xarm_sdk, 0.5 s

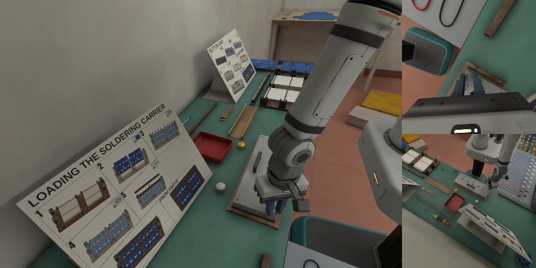R 409 246 849, 1 0 -100, 87 49 0, 18. Base. Camera 451 613 1370, 30 -73 -61, -94 -33 -6
arm.set_servo_cartesian([409.2, 246.1, 849.4, 179.7, 0.1, 119.3])
arm.set_gripper_position(136)
base.move(0.0, 0.0, 0.0)

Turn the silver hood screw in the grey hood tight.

arm.set_servo_cartesian([409.1, 246.3, 849.9, 179.8, 0.1, 182.3])
